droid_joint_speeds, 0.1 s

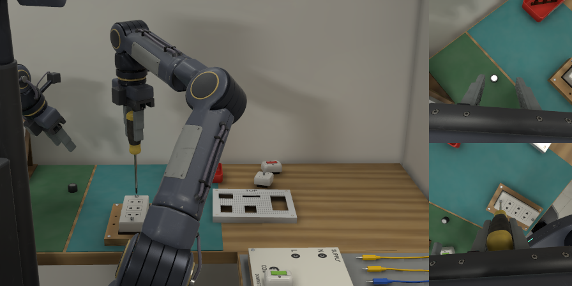R joints -13 45 51 63 -45 102 -89, 465 24 209, 1 0 -100, -57 -82 -1, 29. L joints 57 15 64 103 153 -43 -14, 509 239 143, 49 -25 -84, -45 -89 0, 50. Torso joints 394. Base. Camera -839 -609 726, 89 30 -35, 32 -95 0

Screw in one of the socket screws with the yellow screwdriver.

[0.11, 0.10, 0.27, 0.04, -0.17, 0.08, -1.82, 1.00, 0.00, 0.00, 0.00, 0.00, 0.00, 0.00, 0.00, 0.54, 0.000, 0.000, 0.000, 0.00]
